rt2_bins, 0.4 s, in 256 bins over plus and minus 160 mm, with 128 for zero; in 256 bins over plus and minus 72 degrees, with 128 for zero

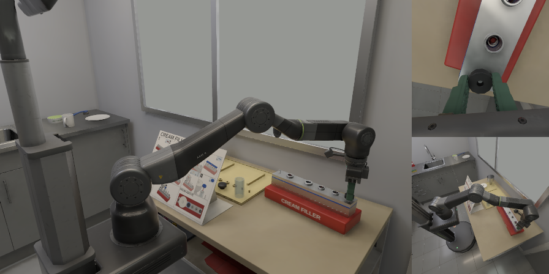R 692 -416 132, 0 0 -100, 94 34 0, 30. Base. Camera -298 -728 665, 65 70 -32, 73 -69 -2

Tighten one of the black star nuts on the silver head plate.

0 128 128 128 128 128 41 255 128 128 128
